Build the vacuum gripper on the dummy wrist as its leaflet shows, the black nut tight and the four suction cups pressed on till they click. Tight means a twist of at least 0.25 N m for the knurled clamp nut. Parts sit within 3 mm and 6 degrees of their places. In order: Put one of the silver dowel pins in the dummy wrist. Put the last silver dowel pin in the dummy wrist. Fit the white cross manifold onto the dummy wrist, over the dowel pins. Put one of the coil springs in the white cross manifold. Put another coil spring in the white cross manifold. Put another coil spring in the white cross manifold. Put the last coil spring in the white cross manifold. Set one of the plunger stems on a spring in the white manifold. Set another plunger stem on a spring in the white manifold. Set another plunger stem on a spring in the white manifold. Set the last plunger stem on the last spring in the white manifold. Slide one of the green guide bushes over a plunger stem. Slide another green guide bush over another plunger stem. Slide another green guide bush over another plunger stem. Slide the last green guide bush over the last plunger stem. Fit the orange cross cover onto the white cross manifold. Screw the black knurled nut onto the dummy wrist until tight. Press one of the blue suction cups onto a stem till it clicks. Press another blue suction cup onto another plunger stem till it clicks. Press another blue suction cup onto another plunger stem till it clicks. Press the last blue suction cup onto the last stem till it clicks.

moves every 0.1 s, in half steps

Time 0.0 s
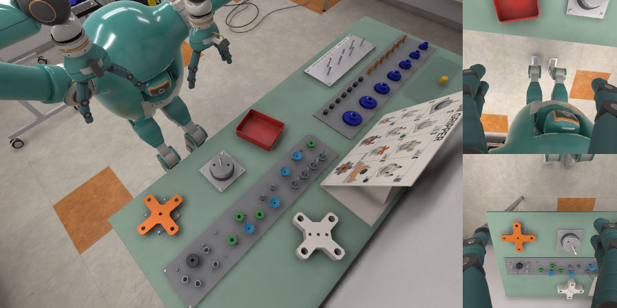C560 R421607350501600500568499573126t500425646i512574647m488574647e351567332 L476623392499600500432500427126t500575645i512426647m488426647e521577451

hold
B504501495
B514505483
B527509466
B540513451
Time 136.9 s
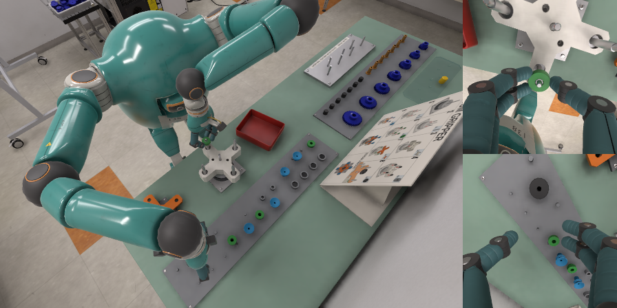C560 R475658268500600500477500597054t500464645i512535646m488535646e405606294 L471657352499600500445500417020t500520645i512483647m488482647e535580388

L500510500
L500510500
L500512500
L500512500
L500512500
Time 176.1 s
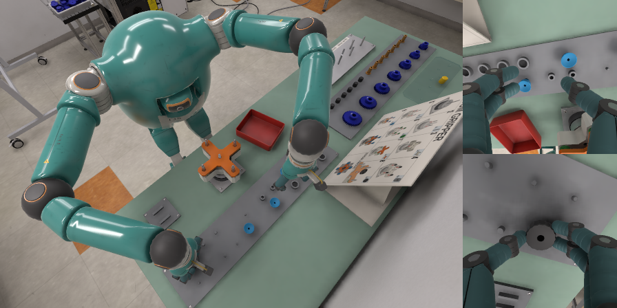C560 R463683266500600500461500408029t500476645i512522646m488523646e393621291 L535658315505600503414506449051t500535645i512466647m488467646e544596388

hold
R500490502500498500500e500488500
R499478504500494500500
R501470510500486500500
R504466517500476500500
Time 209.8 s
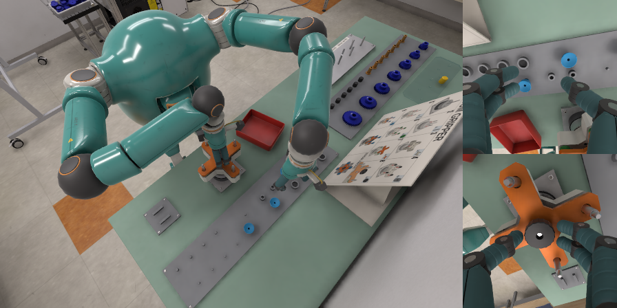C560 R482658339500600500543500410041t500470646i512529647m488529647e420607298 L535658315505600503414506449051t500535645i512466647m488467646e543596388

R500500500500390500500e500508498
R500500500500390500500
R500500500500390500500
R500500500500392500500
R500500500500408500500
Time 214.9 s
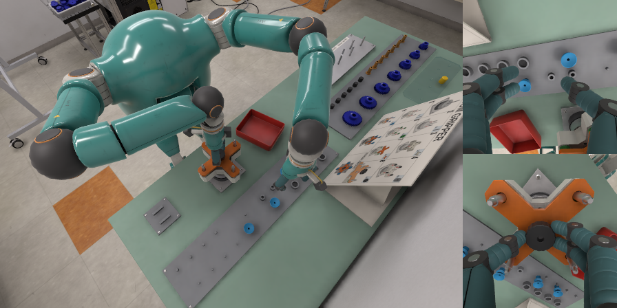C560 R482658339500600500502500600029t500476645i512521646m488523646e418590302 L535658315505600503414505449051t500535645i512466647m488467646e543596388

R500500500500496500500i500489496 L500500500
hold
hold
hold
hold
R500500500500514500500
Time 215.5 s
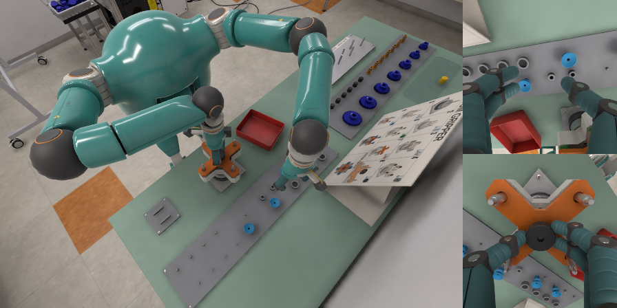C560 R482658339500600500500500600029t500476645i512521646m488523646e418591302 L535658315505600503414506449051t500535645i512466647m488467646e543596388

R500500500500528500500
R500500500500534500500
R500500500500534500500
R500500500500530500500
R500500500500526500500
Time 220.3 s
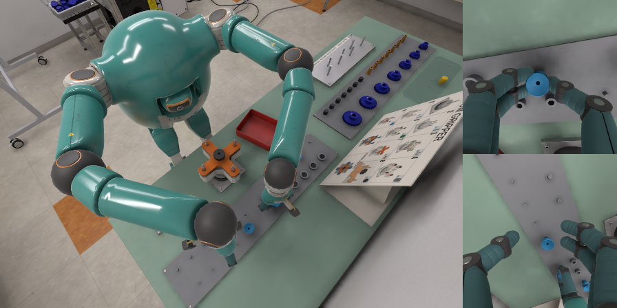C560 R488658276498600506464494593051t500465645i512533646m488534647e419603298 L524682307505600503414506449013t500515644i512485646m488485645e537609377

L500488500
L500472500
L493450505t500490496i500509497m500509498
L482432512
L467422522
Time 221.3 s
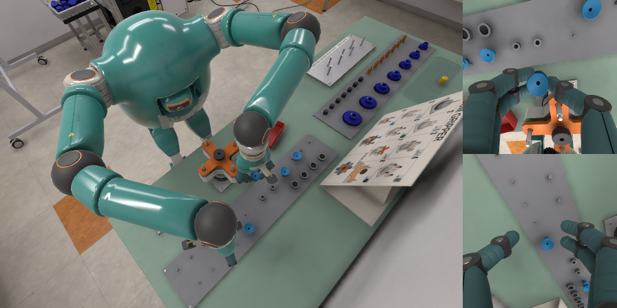C560 R488658276498600506464494593051t500465645i512533646m488534647e419603298 L506653319506600503414506449012t500515644i512486646m488486646e537590385

L429458549
L433470545
L453492534e491480505
L473510518
hold
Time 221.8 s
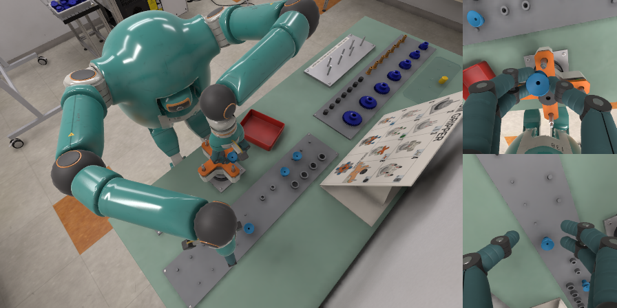C560 R488658276498600506464494593051t500465645i512533646m488534647e419603298 L491647330506600503414507449013t500515645i512485646m488486646e535583386

L498504500
hold
hold
hold
L500502498
L503504494
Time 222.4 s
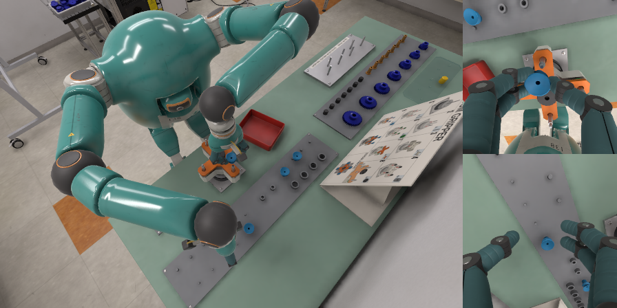C560 R488658276498600506464494593051t500465645i512533646m488534647e419603298 L491648329505600503414506449014t500516645i512485646m488485646e535584386

L503506490
L503506490
L503506492
L501504494500498502500
L501504496
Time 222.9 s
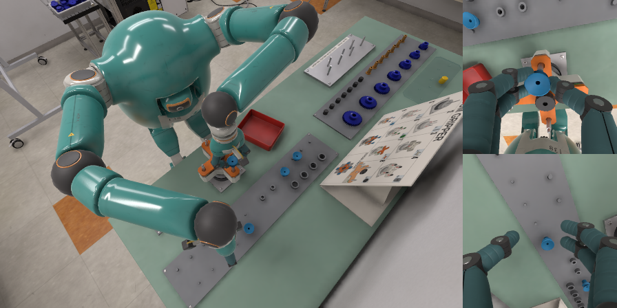C560 R488658276498600506464494593051t500465645i512533646m488534647e419603298 L492650327505600504415506448014t500516645i512485646m488485646e535585385

L500506498500500500500
L500508500
L500508500
L500508500
L500510500t500488495i500509497m500510496
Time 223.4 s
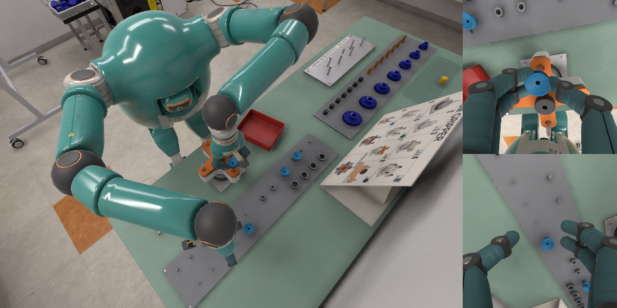C560 R488658276498600506464494593051t500465645i512533646m488534647e419603298 L492652327505600504415506448014t500516645i512485646m488485646e535586384

hold
L500500500
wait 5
L500504500
L500510500
L500514500
L500518502
L500520500
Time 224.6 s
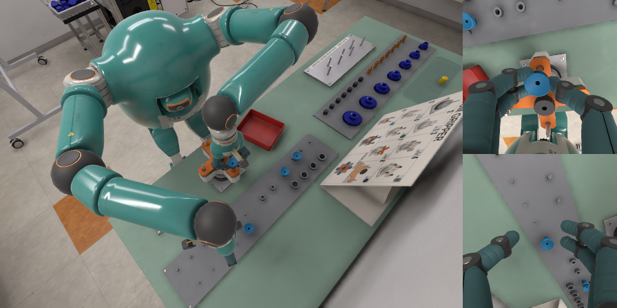C560 R488658276498600506464494593051t500465645i512533646m488534647e419603298 L492652327505600503415506448014t500516644i512484646m488485646e535586384

L502522500
L502522500
L502520500
L502514500
L502508500
L502500500
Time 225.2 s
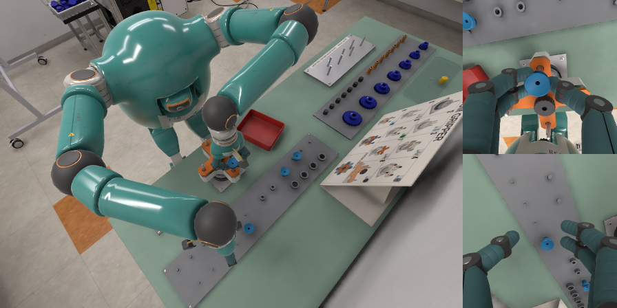C560 R488658276498600506464494593051t500465645i512533646m488534647e419603298 L492652327505600503415506448014t500516644i512484646m488485646e535586384

L500496500
L500494500
L500494500
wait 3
L500494500t500494498i500505499m500505499
Lt500499500i500501500m500501500
L500494500t500501500i500498500m500499500
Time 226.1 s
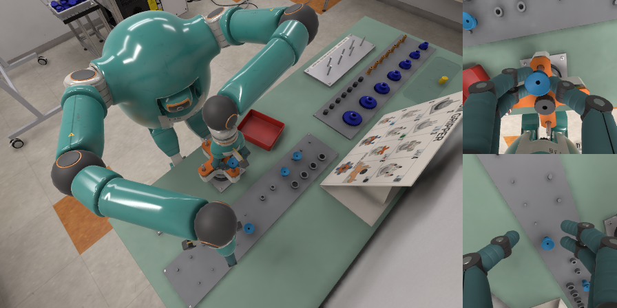C560 R488658276498600506464494593051t500465645i512533646m488534647e419603298 L492652327505600504415506448016t500517645i512484647m488484647e535586384

Lt500503500i500497500m500497500
Lt500503499i500496499m500496499
L500496500t500508499i500492499m500491499
L500484500t500517499i500483499m500482499
L504470503t500518500i500483500m500483500
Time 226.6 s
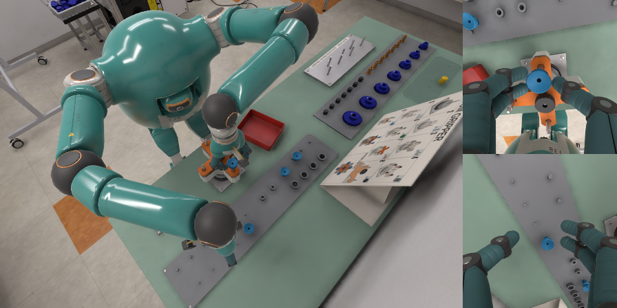C560 R488658276498600506464494593051t500465645i512533646m488534647e419603298 L492649327505600504415506448034t500526645i512475646m488475646e535585385

L522460505t500510500i500490500m500490500
L545458508500502500500t500502500i500497500m500497500
L571480512500504500500t500498500i500501500m500501500
L591508515502504500500
L597528516502504500500e547518543
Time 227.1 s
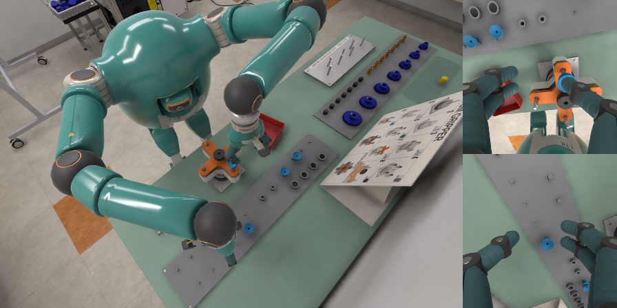C560 R488658276498600506464494593051t500465645i512533646m488534647e419603298 L506643330505600504414506450053t500536645i512465646m488466646e542585392

L595536517500504500500e543518542
L587546516500504498500
L581558515500504498500
L569570510498504500500
L557580508500504500500
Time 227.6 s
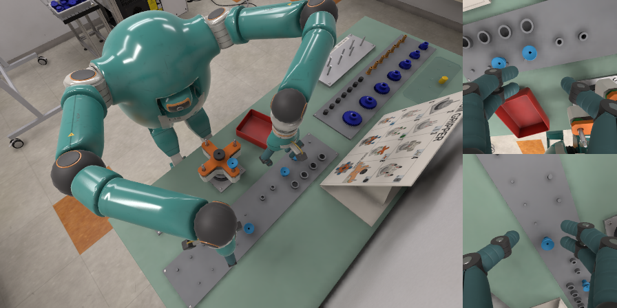C560 R488658276498600506464494593051t500465645i512533646m488534647e419603298 L529657333505600503412506453052t500535645i512466646m488466646e553593402

L537582507500504500500
L522578503
L510558501498502498500
L504538501500502498500e501510496
L500516500
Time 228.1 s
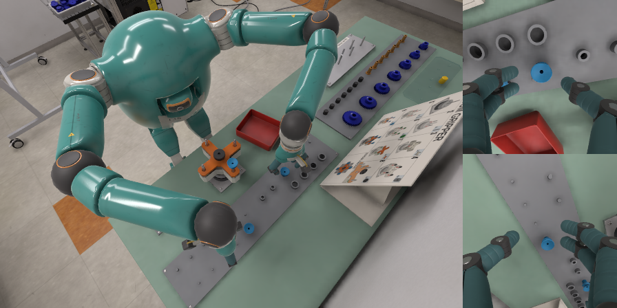C560 R488658276498600506464494593051t500465645i512533646m488534647e419603298 L535675334505600503411506456052t500535645i512466646m488466646e556601402

hold
hold
L500500500
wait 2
L500510500t500492500i500508500m500508500
L500520500t500489500i500512500m500512500
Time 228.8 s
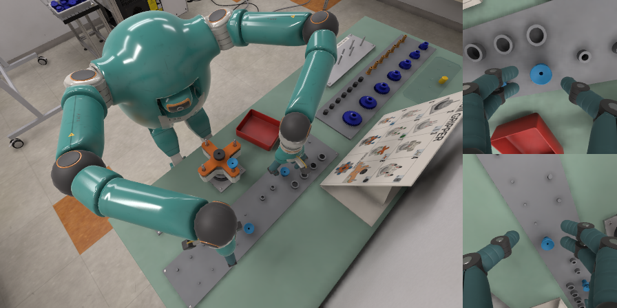C560 R488658276498600506464494593051t500465645i512533646m488534647e419603298 L535676334505600503411506456050t500534645i512467646m488467646e555601402

L500528500498500500500t500489500i500512500
L500528498t500489500i500512500m500511500
L500524498t500489500i500512500m500511500
L500514500t500498500i500501500m500501500
L500508500t500497499i500502499m500502499
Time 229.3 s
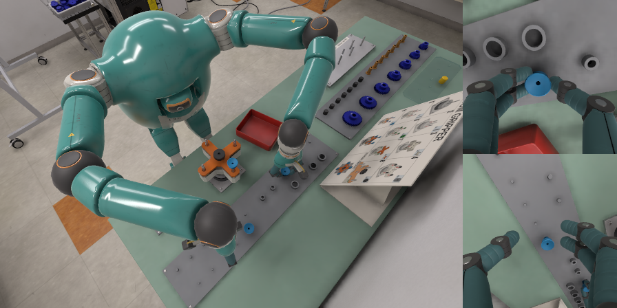C560 R488658276498600506464494593051t500465645i512533646m488534647e419604298 L535682334506600502411506456019t500519645i512483647m488482647e556604401

Lt500492497i500506498m500507498
Lt500487496i500511497m500511497
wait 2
Lm500509497
Lt500490496i500508497m500509497
hold
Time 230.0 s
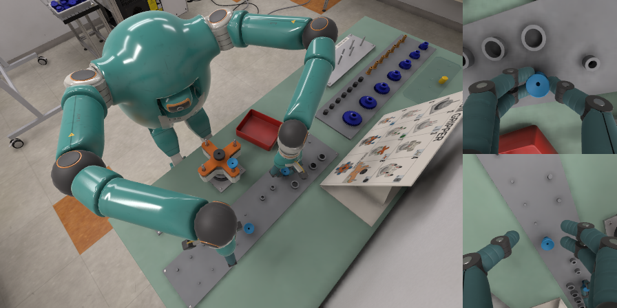C560 R488658276498600506464494593051t500465645i512533646m488534647e419604298 L535683334506600502411506456014t500516644i512486646m488484646e556604401

hold
L500486500
L498470502502500502500
L494450503
L487436504
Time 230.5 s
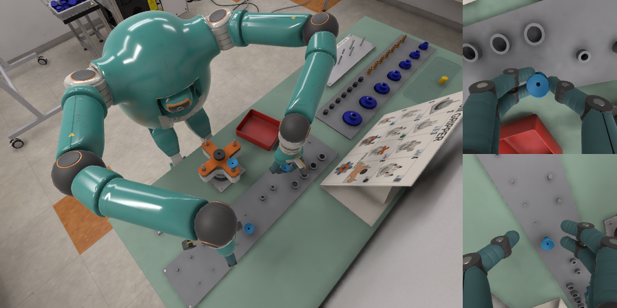C560 R488658276498600506464494593051t500465645i512533646m488534647e419604298 L534675334505600503411505456013t500516644i512486645m488485646e556602402

L471422508
L454418512e487452506
L437428519
L422440523
L414452524
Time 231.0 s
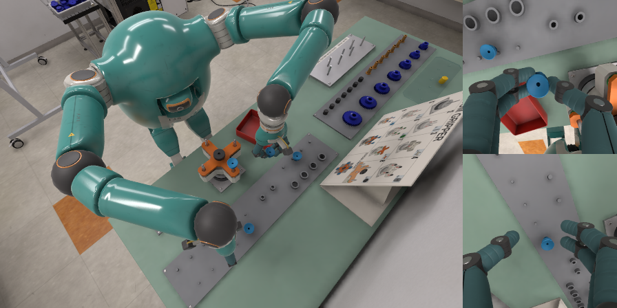C560 R488658276498600506464494593051t500465645i512533646m488534647e419604298 L518656339505600503411506456013t500516644i512486645m488485646e553591403

L408460525500500500500
L405464527
L407466527e469468477
L408466525t500492497i500505499m500507498e465464477
L406468525t500494498i500504499m500505499e459464474
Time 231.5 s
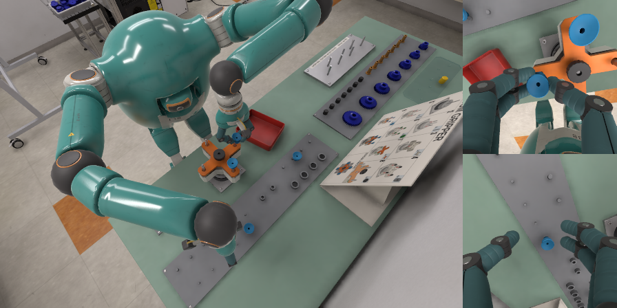C560 R488658276498600506464494593051t500465645i512533646m488534647e419603298 L493646347505600503411506456013t500516644i512486646m488485646e545582398

L405472527e456468472
L405478527e454470471
L414494524m500506498
L427514520
L456526512
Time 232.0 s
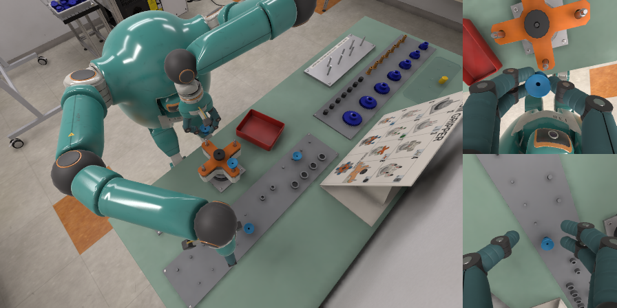C560 R488658276498600506464494593051t500465645i512533646m488534647e419603298 L470645353506600503411506456015t500517645i512486646m488484646e532575390

L481526505
L496518501
hold
hold
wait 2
L502500498
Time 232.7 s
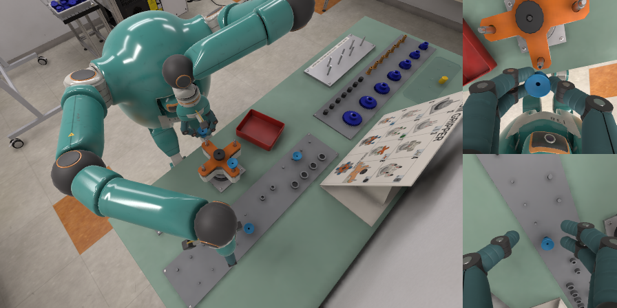C560 R488658276498600506464494593051t500465645i512533646m488534647e419603298 L469648354505600503411506456015t500517645i512486646m488484647e531577388

L503504494
L503506492
L503506492
L505506493
L503506494
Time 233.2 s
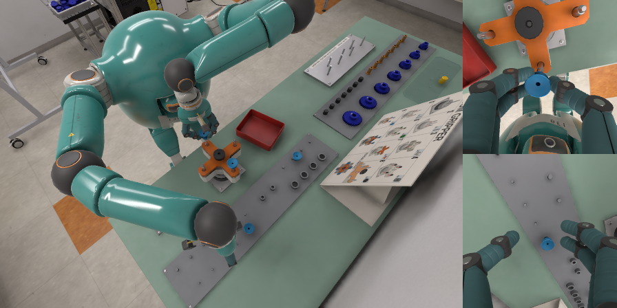C560 R488658276498600506464494593051t500465645i512533646m488534647e419603298 L470649352505600503411506456015t500517645i512486646m488484647e532578387

L501506496
L500508498
L500508500
L500508500
L500508500
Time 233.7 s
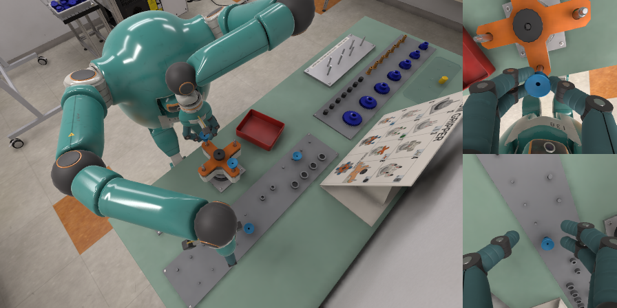C560 R488658276498600506464494593051t500465645i512533646m488534647e419603298 L470651351505600503411506456015t500517645i512486646m488484647e532579386

L500510500
hold
L500500500t500491497m500508497
Lt500490496m500509496
hold
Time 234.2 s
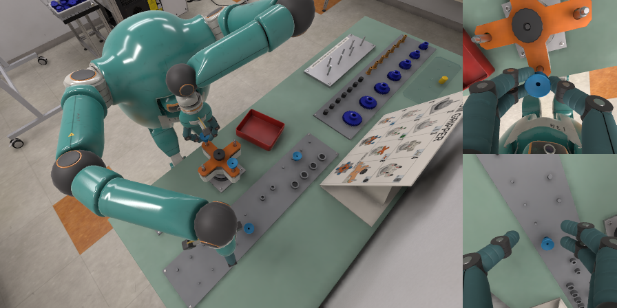C560 R488658276498600506464494593051t500465645i512533646m488534647e419603298 L470652351505600503411506456015t500517645i512486646m488484646e532579386

Lm500509497
Li500506498
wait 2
L502504500
L502508500
L500512502t500489496m500510497
L500516502i500507498m500511496
L500520500
L502522500t500489496
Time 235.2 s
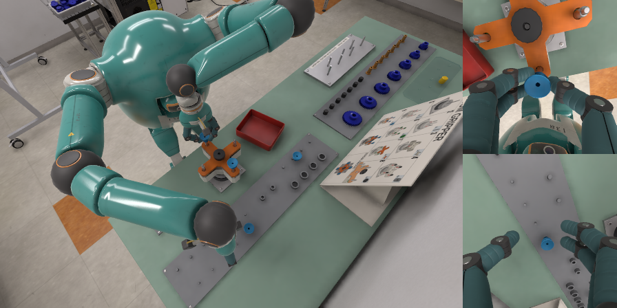C560 R488658276498600506464494593051t500465645i512533646m488534647e419603298 L470652351505600503411506455015t500516645i512486646m488484646e532580386

Li500508497m500510497
L502520502
L502516502
L502508502
L502502500
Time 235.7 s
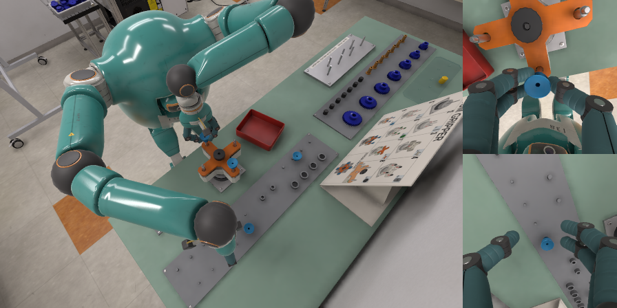C560 R488658276498600506464494593051t500465645i512533646m488534647e419604298 L470652351505600503411506455015t500516644i512486645m488483646e532580386

L502496500
L500494500
L500494500
hold
hold
hold
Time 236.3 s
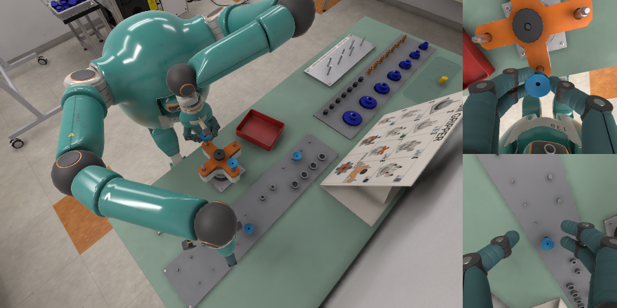C560 R488658276498600506464494593051t500465645i512533646m488534647e419603298 L470652351505600503411506456015t500517645i512486646m488484646e532580386

R504504503500496500500 L500494500t500492497i500505498m500506498
R507508505500490500500 Lt500498500i500501500m500502500
R515514510500482500500 Lt500501500i500499500m500499500
R520516515500476500500 Lt500502500i500498500m500498500
R524520517500470500500 Lt500503499i500496499m500496499
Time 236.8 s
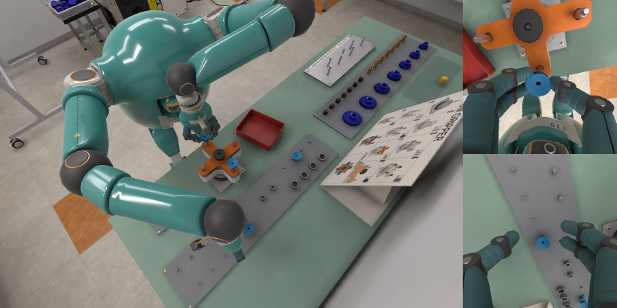C560 R492661278497600506450493586051t500465645i512533646m488534647e422605299 L470651351505600503411506456020t500519645i512483646m488481647e532579386

R526522520500468500500 L500496500t500505499i500494499m500495499
R527524520498466500500 L500484500t500515500i500483500m500485500
R528524518498466500500 L502472500t500518500i500481501m500482500
R526526518500466500500 L518458501t500513500i500487501m500488500
R526526518500468500500 L540454500500498500500t500505500i500495500m500496500
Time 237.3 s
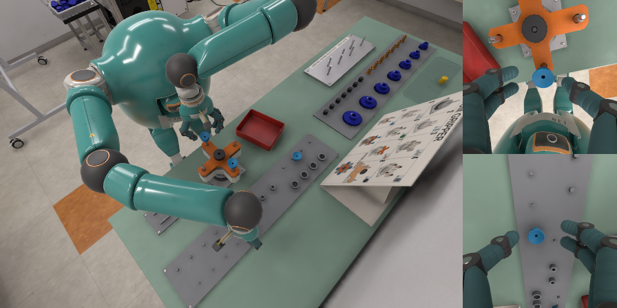C560 R499668283495600504425493566051t500465645i512533646m488534647e429609302 L473644351505600503411506455054t500537645i512465647m488465646e533577389

R527526520500468498500 L569472500t500499500
R526526518500468498500 L589498498500496500500i500501500e550510547
R520526513500470500500 L597518497
R517524510498474500500 L597526497500496498500
R509520507498480500500 L595528499
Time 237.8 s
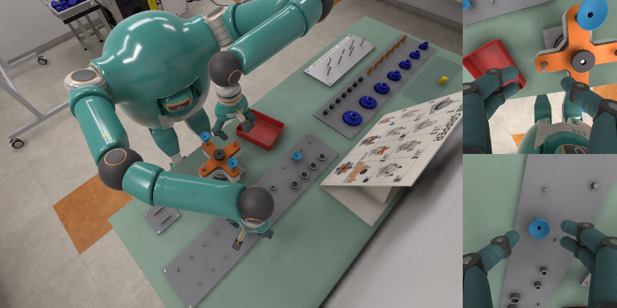C560 R505674287495600502410494544051t500465645i512533646m488534647e435613305 L497645350505600503412506453052t500535645i512466646m488466647e546581401

R503512505500488500500 L595528497500496498500
R500506500500494500500 L593530497
R500502500 L595532497500496500500e532526543
L593532499e526520542
L593530499500496500500
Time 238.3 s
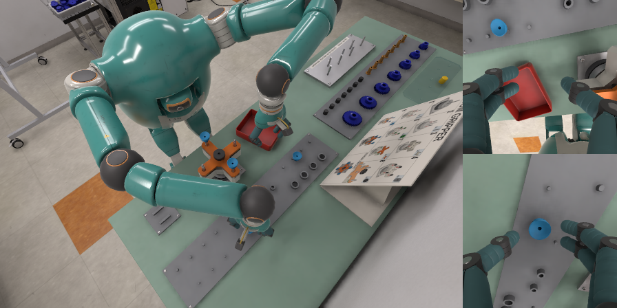C560 R505675288494600502408494540051t500465645i512533646m488534647e435614305 L523654350505600503414506450052t500535645i512466646m488466647e556589413

L583532497
L571532498498498498500
L549528499
L526520500500498498500
L510510499
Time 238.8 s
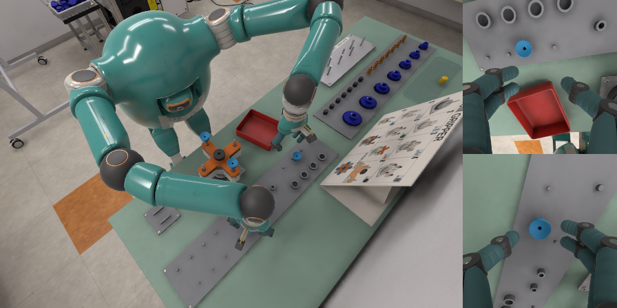C560 R505675288495600502408494540051t500465645i512533646m488534647e435614305 L537661349505600503415506448052t500535645i512466646m488466647e560594418

hold
hold
hold
R500510500t500508500i500492500m500492500
R500518500t500512500i500488500m500488500
R500524500502500500500t500512500m500488500
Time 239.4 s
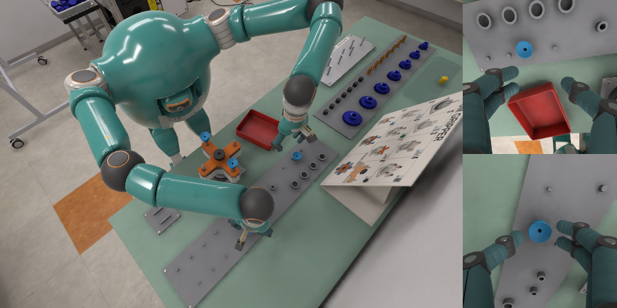C560 R505678288494600502408494540035t500473645i512526646m488526647e435615305 L537661349506600503415506448052t500535645i512466646m488466647e560594418

R500524500t500512500i500488500m500488500
R500520502t500511500i500489500m500489500
R500514502t500503499i500498499m500498499
R500508500t500505497i500497498m500496498
Rt500514494i500489496m500489496
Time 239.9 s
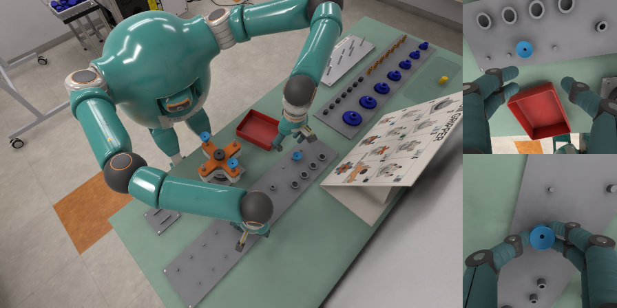C560 R505682288494600503408494540018t500483644i512518646m488517646e435617305 L537661349506600503415506448052t500535645i512466646m488466647e560594418

Rt500509497i500492498m500492498
Rt500506499i500493499m500494499
Rt500507499i500493499m500494499
Rm500494498
hold
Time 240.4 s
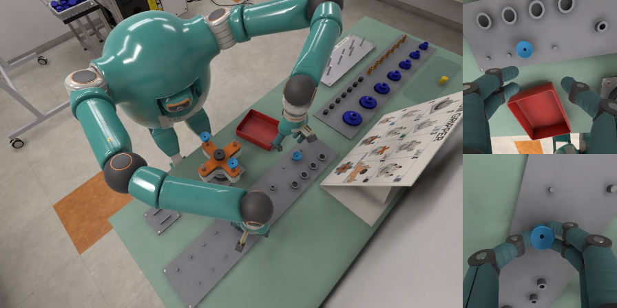C560 R505682288494600503408494540014t500484645i512516646m488516646e435617305 L537661349505600503415506448052t500535645i512466646m488466647e560594418

Rt500508497m500493498
hold
hold
R500488502 L506508499
R497474506498500500500 L516520500
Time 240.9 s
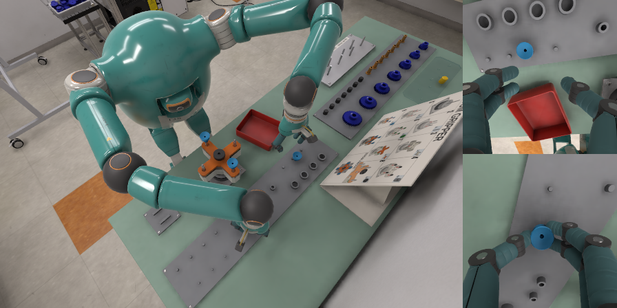C560 R505681288494600503408494540013t500485645i512516646m488515646e435617305 L537661349506600503415506448052t500535645i512466646m488466647e560594418

R485462518 L528532500
R473454535 L536542499
R461446551 L536548499
R453442562t500508497i500493498m500493497 L532548500
R448442567t500509496i500492497m500492497 L522538501
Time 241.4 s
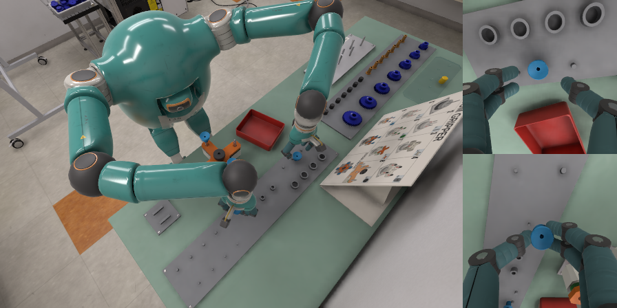C560 R495666300495600501408495540013t500485645i512515646m488515646e424608300 L547674349505600503415506448052t500535645i512466646m488466647e562600419

R448442569t500511496m500491497 L510526499
R448442569i500492497m500491497e456458494 L504512499e499498496
R448444569e460454498 L500504500
R448446569m500490497e464464499
R446448569e467466502 L500500502500500502500
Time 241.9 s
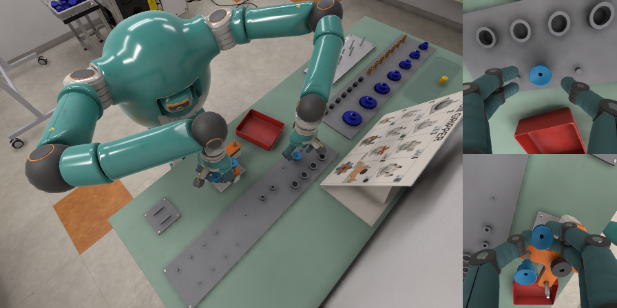C560 R481651319495600501408495540012t500485645i512514646m488514646e412597298 L547676349505600503415506448052t500535645i512466646m488466647e562601418

R450456566
R455470560
R468492544
R483508524
R495510509
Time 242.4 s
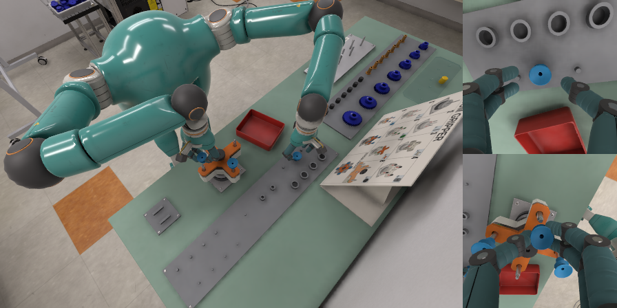C560 R472647330495600502408495540012t500485645i512514646m488514646e407592298 L547676349505600503415505448052t500535645i512466646m488466647e562601419

R500504502502502502500
hold
hold
hold
R498502498t500512495m500489495
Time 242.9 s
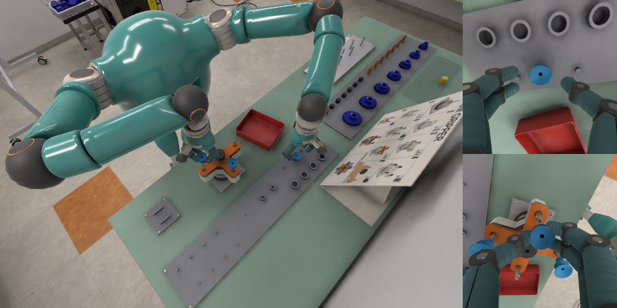C560 R472648331494600502409494541013t500484645i512515646m488515647e407592298 L547676349505600503415505448052t500535645i512466646m488466647e562601419

R499504494498498500500
R497506492
R497506492498500502500
R497506494
R499508496
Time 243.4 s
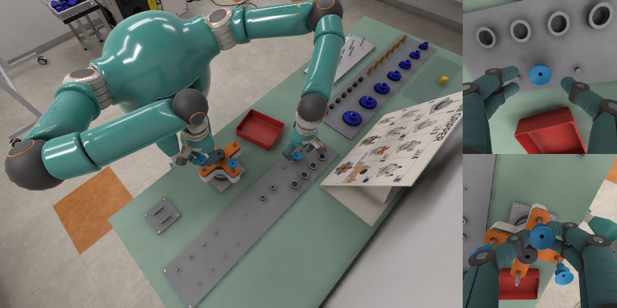C560 R472649329494600501409494540014t500484645i512515646m488515646e407593298 L547676349505600503415505448052t500535645i512466646m488466647e562601419

R498508498
R500508500
R500508500
R500510500
R500508500
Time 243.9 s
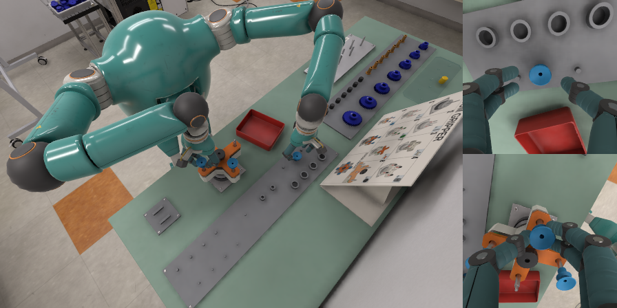C560 R472651329494600501409494540014t500484645i512515646m488515646e407594297 L547676349505600503415505448052t500535645i512466646m488466647e562601419

R500500500
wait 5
R500504500
R500510500
R500514500
R500518500
